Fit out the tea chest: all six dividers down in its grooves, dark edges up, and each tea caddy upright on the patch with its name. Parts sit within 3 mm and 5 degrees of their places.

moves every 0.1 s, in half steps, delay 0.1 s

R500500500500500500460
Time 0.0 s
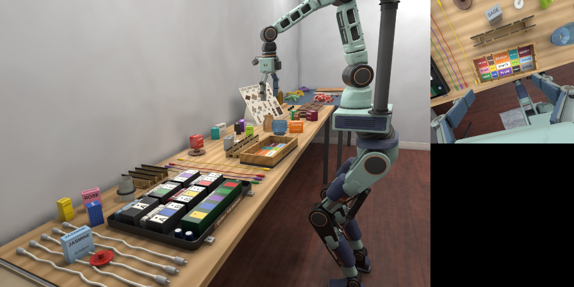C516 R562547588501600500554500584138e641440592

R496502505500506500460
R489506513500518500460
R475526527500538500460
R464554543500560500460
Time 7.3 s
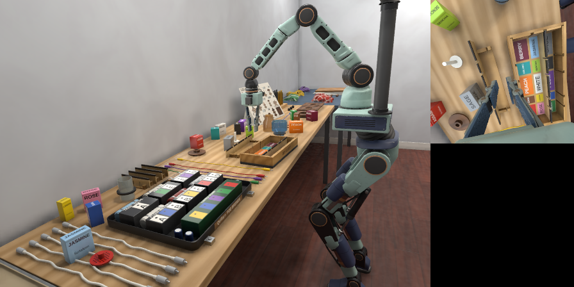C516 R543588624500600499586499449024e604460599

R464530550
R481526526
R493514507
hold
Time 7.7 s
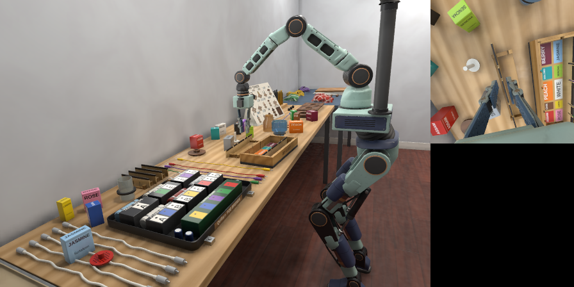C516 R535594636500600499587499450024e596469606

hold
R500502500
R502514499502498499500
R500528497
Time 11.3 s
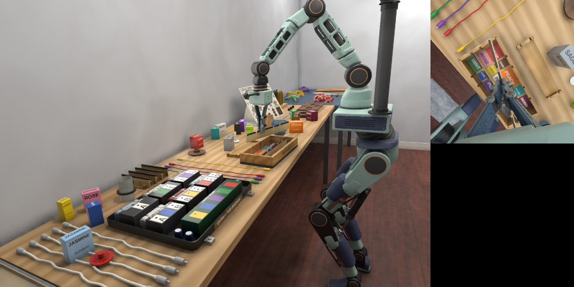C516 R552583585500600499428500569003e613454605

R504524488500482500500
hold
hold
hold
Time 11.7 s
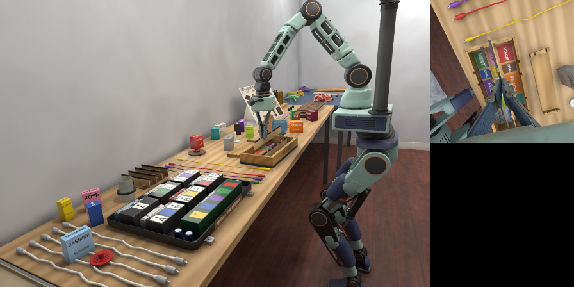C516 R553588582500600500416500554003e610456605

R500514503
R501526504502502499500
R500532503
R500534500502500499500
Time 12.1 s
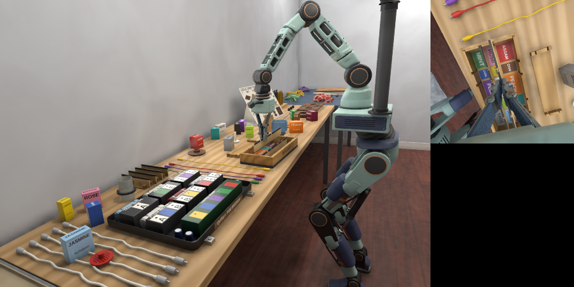C516 R553592582501600500416501555003e608457605

R500536500
R500536500
R501534502
R501532502
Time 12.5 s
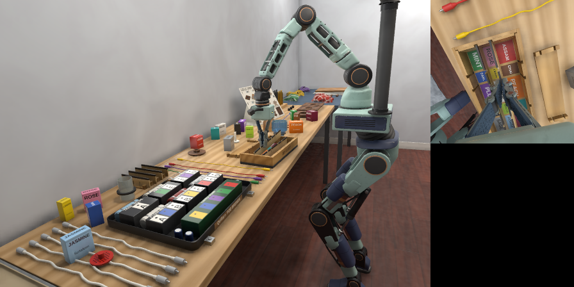C516 R553599582501600501416500555004e603461604

R501522502
R501526502500500500510
hold
hold
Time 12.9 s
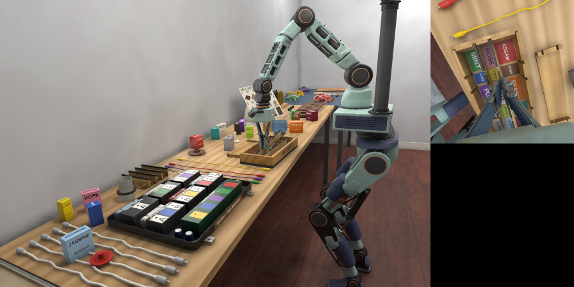C516 R553602582501600501416500555006e602463604

R500498500498500501500
R500494500
R498482501
R500462503500500500508
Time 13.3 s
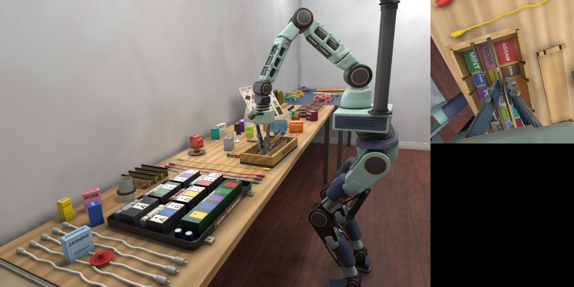C516 R553604582501600500416501555016e601464604

R500438510500504500500
R498426521500508500500
R494444551500518500500
R494472581500528500500
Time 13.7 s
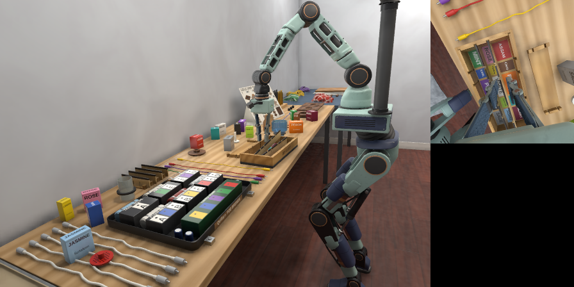C516 R552590586500600500419500558024e608458606

R490492607499538498500
R489498623500544500500
R488502629500546500500
R487500630500546500500
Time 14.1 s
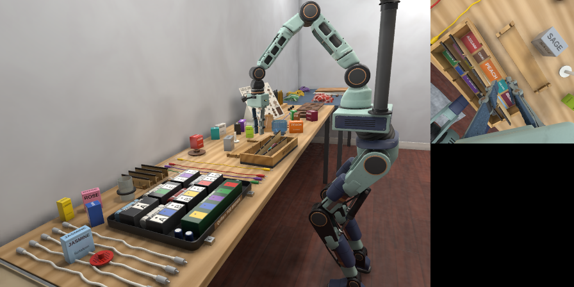C516 R551588609501600500439501579024e612456613

R488500631500546500500
R489502630503546500500
R489502626503546500500
R489500626500544500500
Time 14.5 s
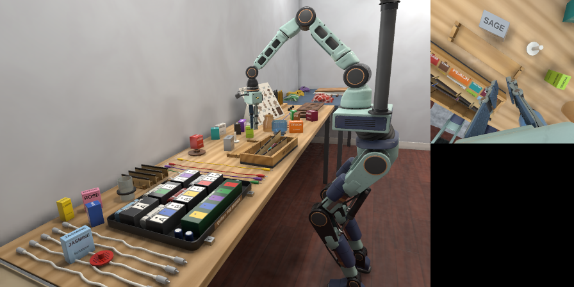C516 R548588638501600500470501596024e613460623

R488500629500544500500
R487500627501544502500
R489500626503546500500
R489500630503546500500
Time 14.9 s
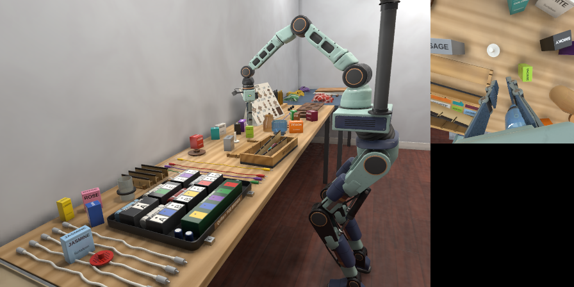C516 R545588666501600499504501600024e611467633

R488502629503546500500
R488500624501544502500
R489500616501542502500
R489500606503538500500
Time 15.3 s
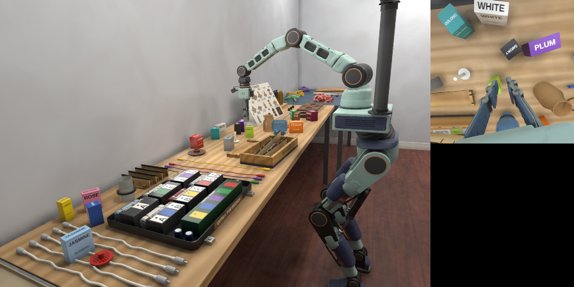C516 R543588693501600499538501593024e607480644

R492502575503526500500
R495502545504516502500
R496500522
R497498507501502502500
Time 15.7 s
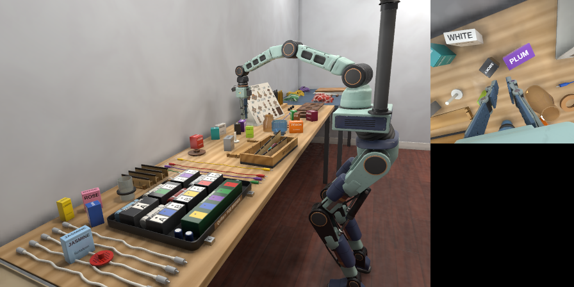C516 R542589708500600500554500584024e604493651

hold
hold
hold
B500501500
B500503500
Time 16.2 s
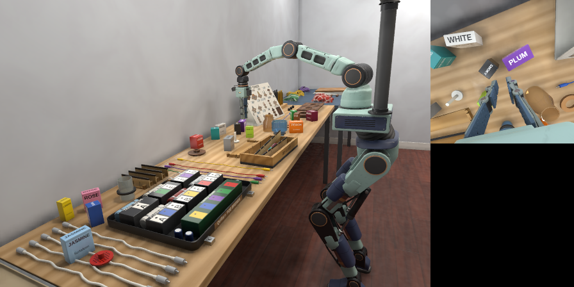C516 R542588708500600500554500584024e604494651

B500505500
B501507501
B501509501
B501511501
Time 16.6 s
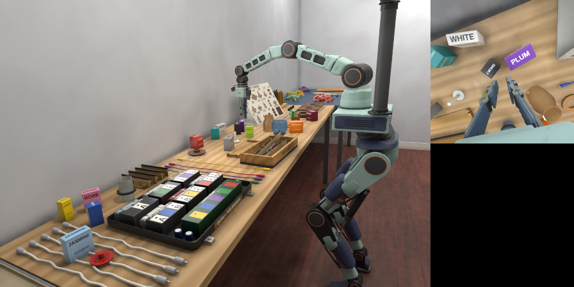C516 R541588706500600500554500584024e603494649

B501512500
B501514501
B502516501
B502519501
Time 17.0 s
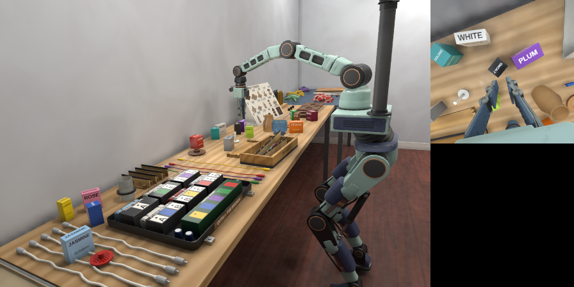C516 R537588702500600500554500584024e600494645

B502520501
B502522501
B502523502
B502525502
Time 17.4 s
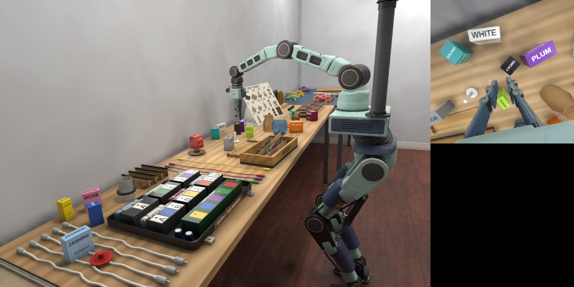C516 R531588694500600500553500585024e594494638

B502527502
B502528501
B502529501
B503531502
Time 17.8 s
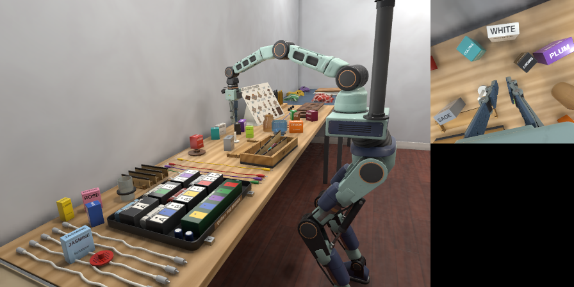C516 R524588684500600500553500585024e587494628

B503532502
B503533502
B503535502
B503536502
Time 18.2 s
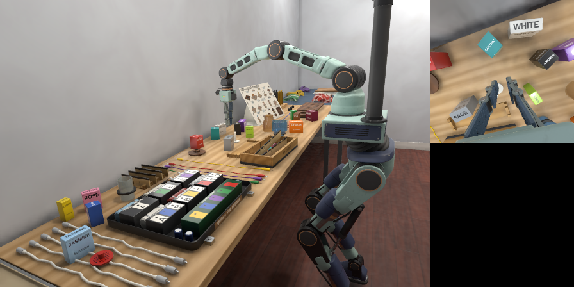C516 R515588672500600500553500585024e578494617

B503536502
B503537503
B503538503
B504539502
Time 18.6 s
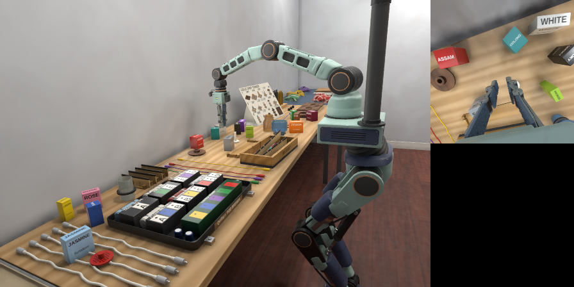C516 R505588659500600500552500585024e568494603

B504539502
B503540503
B503541503
B503540502
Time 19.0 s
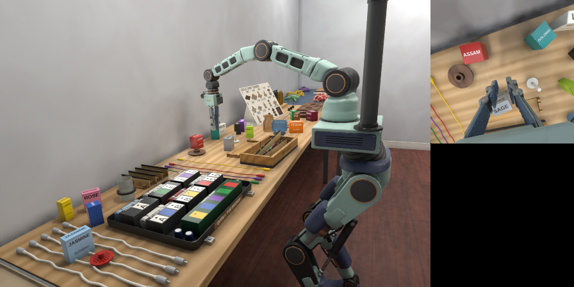C516 R494588644500600500551500586024e558494589

B504540502
B504541503
B504541503
B503541502
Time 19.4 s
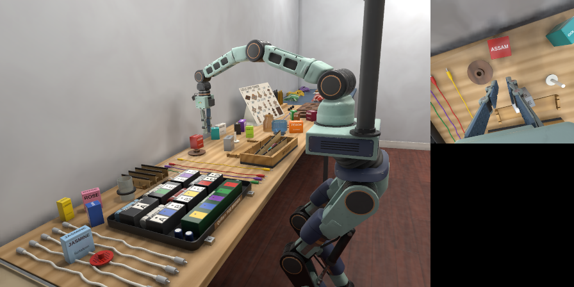C516 R483588628500600500551500586024e547494574

B503540502
B503540502
B504540503
B504539503
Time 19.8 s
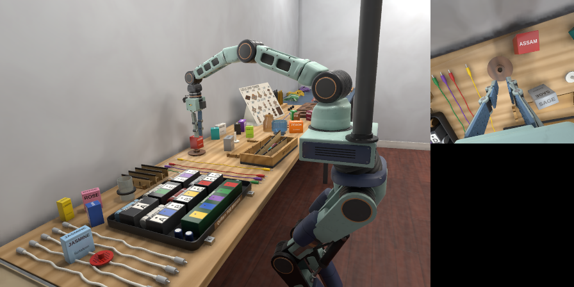C516 R472588613500600500550500587024e537494559

B503538502
B503537502
B503537502
B503536502
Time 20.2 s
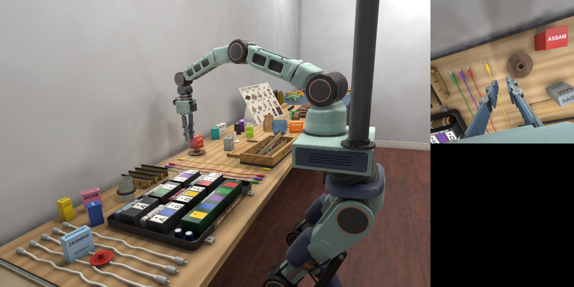C516 R461588598500600500549500587024e526494544

B503534502
B503533502
B503533502
B503532502
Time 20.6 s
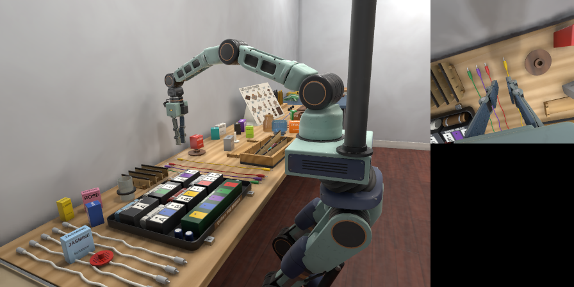C516 R452588584500600500549500587024e517494531

B503530502
B502529502
B502528502
B502526502
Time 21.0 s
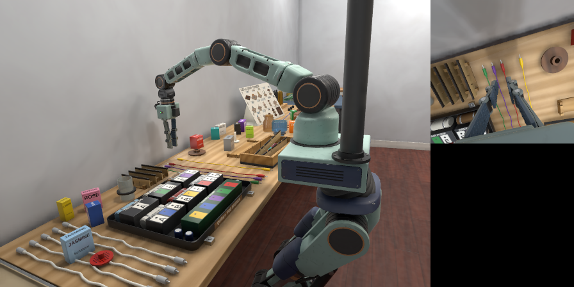C516 R444588572500600500548500588024e510494519

B502524502
B502522501
B502521501
B502520501
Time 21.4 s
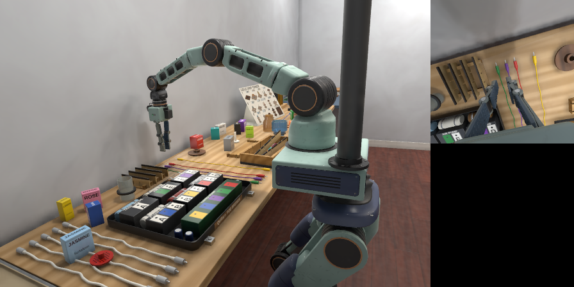C516 R437588562500600500548500588024e503494510

B502517501
B501515501
B501514501
B501512501
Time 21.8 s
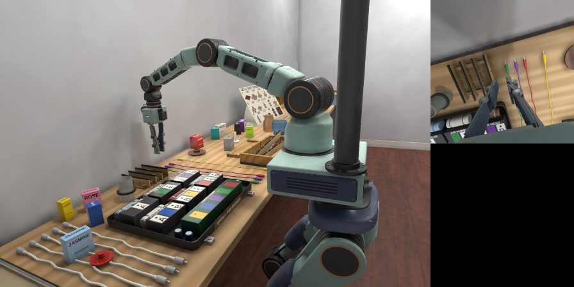C516 R432588555500600500548500588024e499494503

B501510501
B501508500
B501506500
B500504500
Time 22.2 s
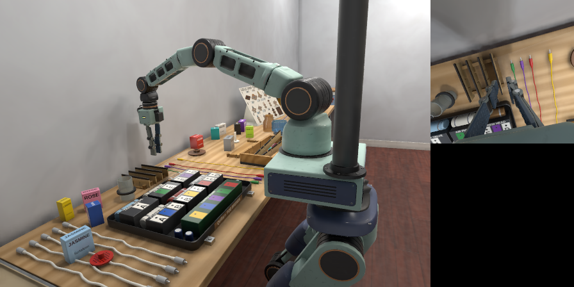C516 R430588551500600500547500588024e496494499

hold
hold
hold
hold
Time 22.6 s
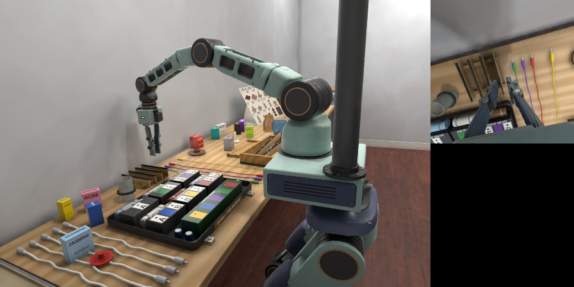C516 R429588550500600500547500588024e496494498

R499504498
R493520490
R487542485
R489562488
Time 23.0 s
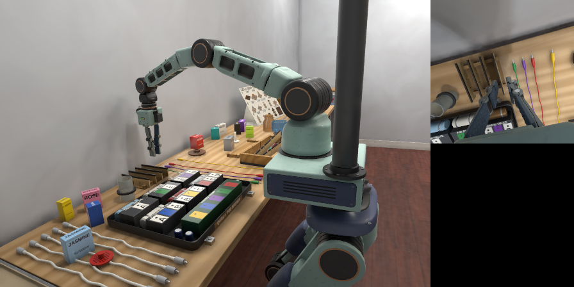C516 R429590549500600500547500588024e495495498

R495570496
R500558500
R500536500500500500476
R500516500
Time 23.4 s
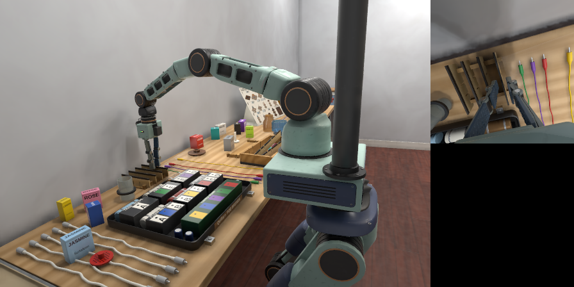C516 R427604548500600500547500588024e492501499

hold
hold
hold
hold
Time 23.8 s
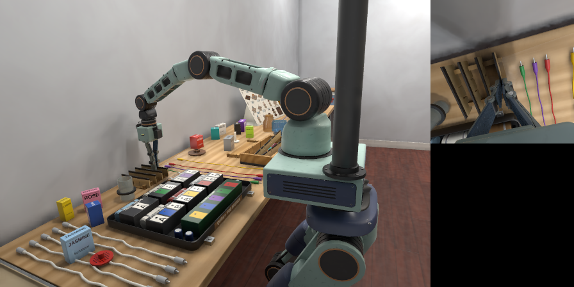C516 R427606548500600500547500588004e492503499

R500496500
R500482500
R500462500
R502432499
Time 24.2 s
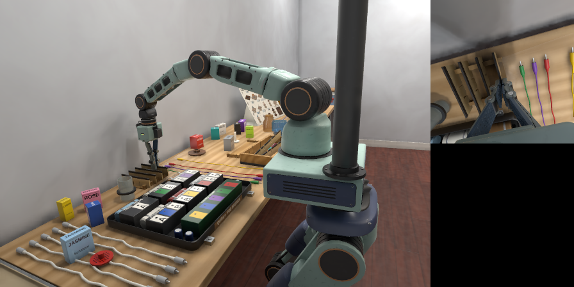C516 R427604548500600500547500588003e492502499

R506408501
R521412509
R543434519
R571466531
